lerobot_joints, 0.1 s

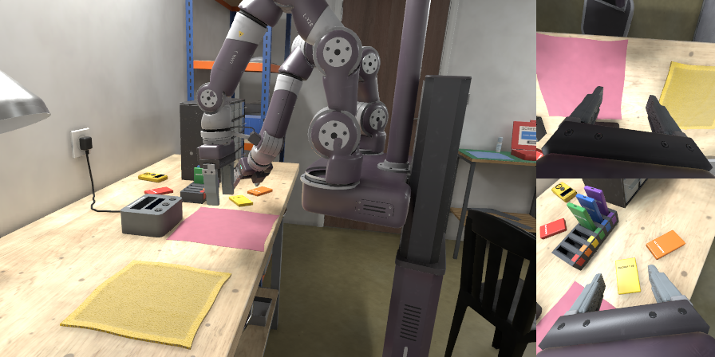R joints -49 17 50 96 104 -46 154, 394 -42 227, 56 -43 -71, -59 -81 3, 76. L joints 15 3 25 125 -1 32 -6, 301 256 288, -8 -1 -100, -13 99 0, 76. Torso joints 776. Base. Camera -132 966 562, 39 -88 -27, -91 -41 4
{"right_j1.pos": -49.2, "right_j2.pos": 16.7, "right_j3.pos": 50.4, "right_j4.pos": 95.6, "right_j5.pos": 103.6, "right_j6.pos": -46.4, "right_j7.pos": 153.9, "right_grip.pos": 81, "left_j1.pos": 14.7, "left_j2.pos": 2.6, "left_j3.pos": 25.0, "left_j4.pos": 125.1, "left_j5.pos": -1.3, "left_j6.pos": 31.8, "left_j7.pos": -6.0, "left_grip.pos": 81, "t1.pos": 776.3, "forward.pos": 0.0, "left.pos": 0.0, "turn_left.pos": 0.0}

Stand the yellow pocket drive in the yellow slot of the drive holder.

{"right_j1.pos": -49.6, "right_j2.pos": 17.0, "right_j3.pos": 50.7, "right_j4.pos": 95.1, "right_j5.pos": 103.7, "right_j6.pos": -47.2, "right_j7.pos": 155.4, "right_grip.pos": 81, "left_j1.pos": 14.8, "left_j2.pos": 2.5, "left_j3.pos": 25.0, "left_j4.pos": 125.1, "left_j5.pos": -1.3, "left_j6.pos": 31.8, "left_j7.pos": -6.1, "left_grip.pos": 81, "t1.pos": 776.3, "forward.pos": 0.0, "left.pos": 0.0, "turn_left.pos": 0.0}
